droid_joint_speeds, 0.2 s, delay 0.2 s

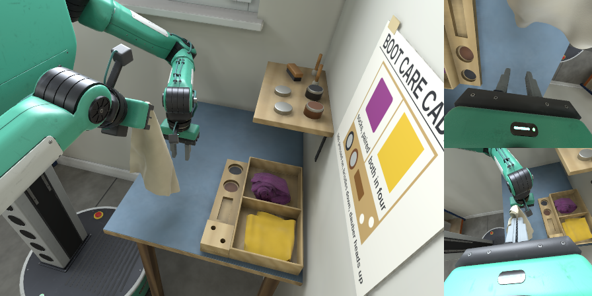R joints 73 50 -73 133 -87 51 -11, 416 -28 392, 1 76 -65, 100 0 1, 2. L joints 47 39 -72 119 56 -95 -17, 434 139 135, 0 0 -100, -100 -1 0, 34. Torso joints 780. Base. Camera 671 -447 731, -13 74 -66, 97 23 7

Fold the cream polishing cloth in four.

[0.00, 0.00, 0.00, 0.00, 0.00, 0.00, 0.00, 1.00, 0.00, 0.00, 0.00, 0.00, 0.00, 0.00, 0.00, 0.69, 0.000, 0.000, 0.000, 0.00]
